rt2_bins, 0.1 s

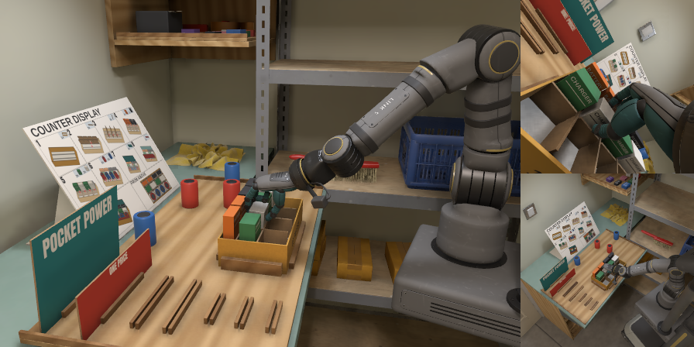R 454 223 93, 38 -10 -92, 89 31 34, 18, tips 13 17 104, 13 58 105, 6 38 53. Base. Camera 48 958 461, 46 -83 -32, -88 -48 1

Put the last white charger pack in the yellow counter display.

0 127 128 128 128 128 128 200 128 125 128 128 131 128 128 128 128 128 128 128
